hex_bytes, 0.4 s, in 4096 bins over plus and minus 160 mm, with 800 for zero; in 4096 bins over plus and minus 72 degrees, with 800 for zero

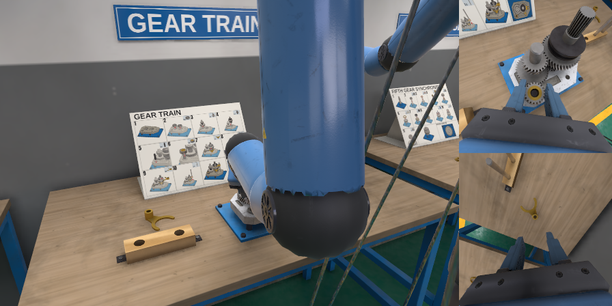R 421 273 1134, 0 100 0, -85 0 52, 44. L 57 377 707, 14 76 63, 98 0 -21, 38. Base. Camera 493, 0 35 94, 100 1 0

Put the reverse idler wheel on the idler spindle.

8008008008008008008807AD7FD858800800800FEB800800800
